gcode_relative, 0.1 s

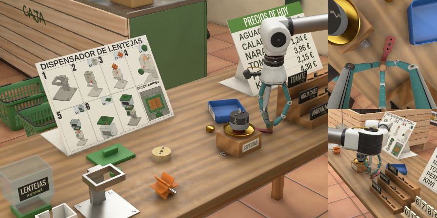R 501 -222 38, 0 0 -100, 24 -97 0, 15, tips 0 -13 198, 13 8 199, -11 7 199. Camera -355 1088 818, 65 -63 -43, -71 -71 -3

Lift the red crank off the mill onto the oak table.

G91 G1 X0.3 Y0.9 Z0.5 A0.0 B0.0 C0.0 S0.0
M100 (thumb) 0.0 -15.0 5.0
M100 (index) 20.0 13.0 10.0
M100 (middle) -19.0 11.0 9.0
